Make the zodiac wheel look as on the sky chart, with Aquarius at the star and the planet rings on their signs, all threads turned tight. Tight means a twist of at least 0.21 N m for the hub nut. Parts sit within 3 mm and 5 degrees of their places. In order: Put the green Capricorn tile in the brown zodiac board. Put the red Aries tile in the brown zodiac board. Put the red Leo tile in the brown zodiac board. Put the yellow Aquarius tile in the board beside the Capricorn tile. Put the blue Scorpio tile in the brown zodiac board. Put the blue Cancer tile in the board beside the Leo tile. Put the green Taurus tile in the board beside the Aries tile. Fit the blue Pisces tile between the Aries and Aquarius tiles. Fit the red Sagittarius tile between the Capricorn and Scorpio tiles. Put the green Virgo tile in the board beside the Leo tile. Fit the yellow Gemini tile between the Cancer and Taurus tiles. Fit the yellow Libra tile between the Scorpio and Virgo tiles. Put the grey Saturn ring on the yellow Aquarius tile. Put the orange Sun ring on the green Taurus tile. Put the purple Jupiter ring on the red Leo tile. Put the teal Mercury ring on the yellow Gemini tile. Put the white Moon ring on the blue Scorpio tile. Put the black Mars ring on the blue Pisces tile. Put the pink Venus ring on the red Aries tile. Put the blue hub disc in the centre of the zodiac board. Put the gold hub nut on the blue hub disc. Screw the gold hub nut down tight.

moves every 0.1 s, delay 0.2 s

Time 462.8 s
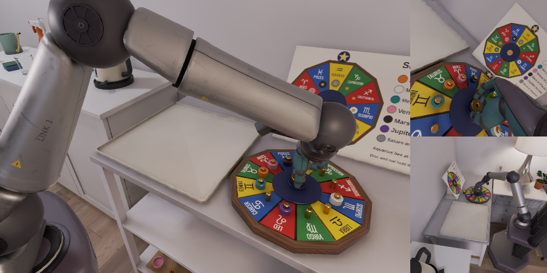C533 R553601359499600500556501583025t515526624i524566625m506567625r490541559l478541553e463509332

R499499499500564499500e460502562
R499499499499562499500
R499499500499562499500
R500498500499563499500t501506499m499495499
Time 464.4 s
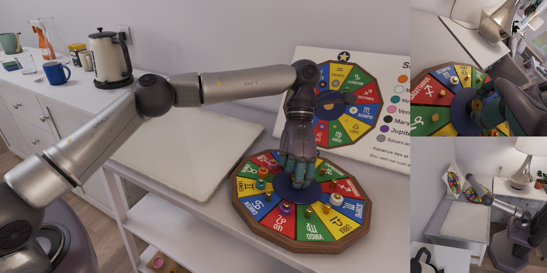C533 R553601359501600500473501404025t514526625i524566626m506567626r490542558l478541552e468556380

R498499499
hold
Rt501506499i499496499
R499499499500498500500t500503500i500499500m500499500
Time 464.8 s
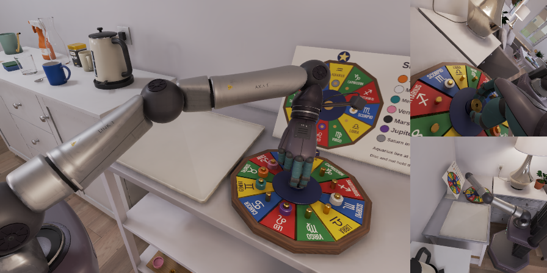C533 R553601359500600500462500407025t516526624i524566626m506566625r490542558l478541552e473557376

R499499499500493500500t500499500i500501500m500501500
R499499500500475500500t500498500i500503500m500504500
R499499500501455500500t500496500i500505500m500506500e453488533
R499499500500439500500t499496500i500506500r500499503l501498502
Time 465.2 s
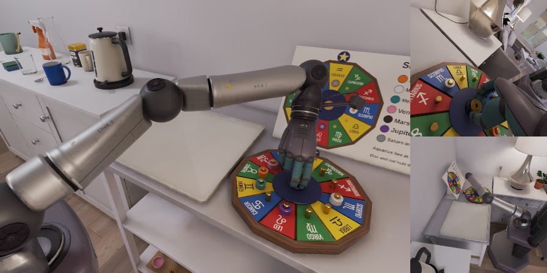C533 R553601358500600500470500405029t516524625i524567626m506567625r490542558l478541552e471556378

R498498499500431499500t499497500r500497503l500499503
R498498499499429499500t500499500m501501500r500499506l500499504e438462518
R498499499499428499500i500500499
R499500499499428499500
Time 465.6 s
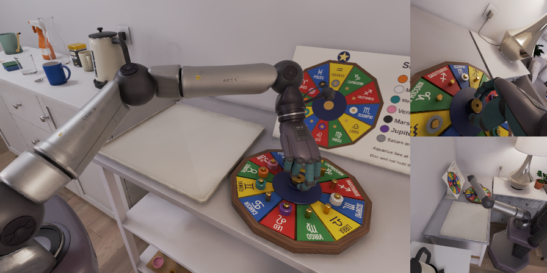C533 R553600359499600502538502408037t515520625i524573626m506572625r490540561l478540555e452548387

R499500499499428498500r500500502l500500502
R499501499499430498500r500500502
R498501499500433498500r500500502e510421416
R499499500500436498500l501500501
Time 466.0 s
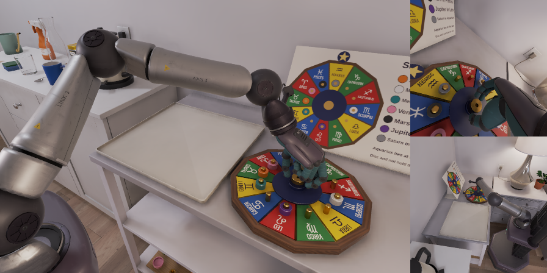C533 R553601358498600501592503462037t515521625i524573625m507572625r490540565l478540558e443525377

R499496500501438497500
R500494501501438497500
R500493501502435497500l500499501e536485423
R501493501502431498500
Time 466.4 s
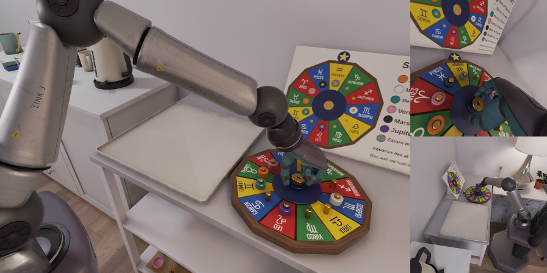C533 R552602358497600499595503530037t515521625i524573625m507572625r490540566l479540559e451507348

R501494501503429498500
R501495500503428499500
R501496499503427499500
R500497498502427500500
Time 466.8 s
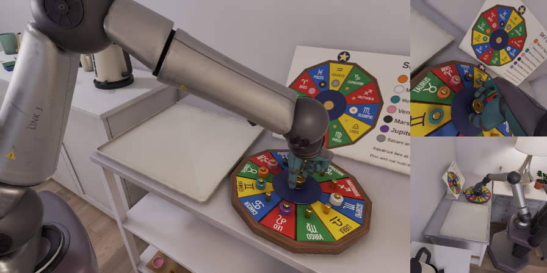C533 R553601359499600498549502587037t515521625i524573625m507572625r490540566l478539559e464509331

R500499498502427500500e553551491
R500499497501428501500
R499499497501428501500
R499499497500435501500
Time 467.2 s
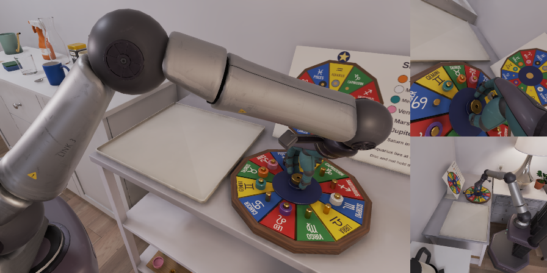C533 R553601359501600499481501598037t515521625i524573625m507572625r490540566l478539559e476519327

R499499498500454501500
hold
R498499499500490501500
hold
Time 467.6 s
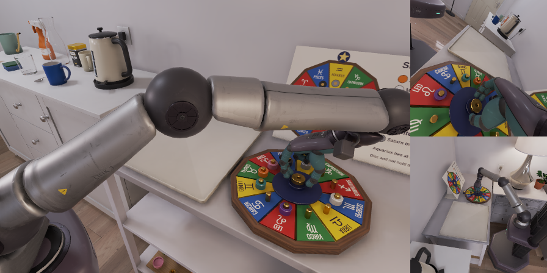C533 R553601359501600500425501567037t515521625i524573625m507572625r490540566l478539559e489537329

hold
Rt500504500i500499501m500497500
R499500500500501500500t500506500i500496501m500495500
Rt500506500m500495500
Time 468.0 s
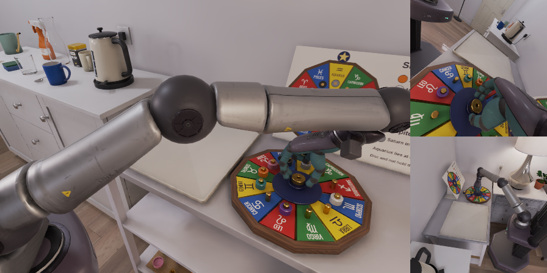C533 R553601358500600500422500563036t515521625i524573625m507572625r490540566l478539559e491540330

R499500500500502500500t500506500i500493500m500495500
R499499500500503500500t500500499i500493500m500495500
R499499500500506500500i500493499m500500499
R499499499500512500500t500505499i499498499m500498499
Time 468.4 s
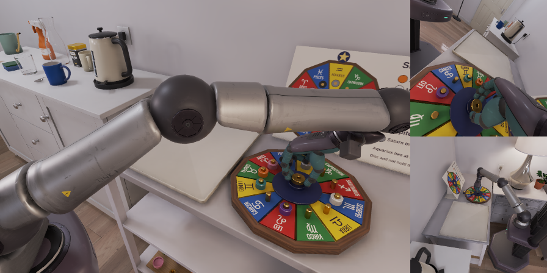C533 R553601358500600500423500564027t515525625i524566626m507567626r490540566l478539559e491539330

R499499499500520500500t500511499i499497499m500497499r500500498l501500499
R499499499500535500500t500509499i499498499r500500497l501500497
R499499500500549500500t501508499e471455494
R499499500500559499500i499496499r500500497l500500497
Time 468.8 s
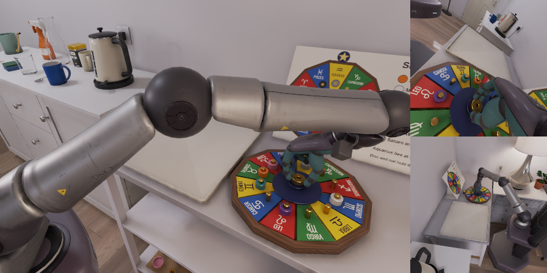C533 R553601358500600499437500578025t514526625i524566626m507567626r490540565l479539558e488534328

R499499500500564499500t502507498r500500497l500501498
R499499499500566499500t502508498m499496499
R499499499501566499500t502509498r500501498l500501498
R499499499500566499500t502510498r500501498e451464516
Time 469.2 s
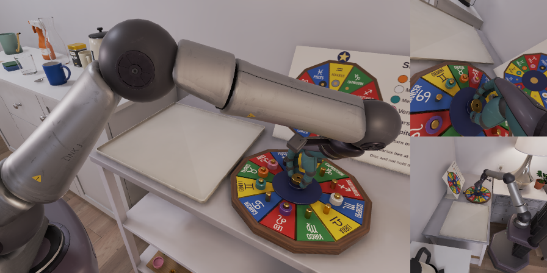C533 R553601359499600499499501600025t514526625i524565626m506567626r490540561l479540555e475518327

R499499499500566499500r500501498l500501498
R499499499500567499500r500501498
R499499499500566499500i499495499
R499500499500565499500e459498558
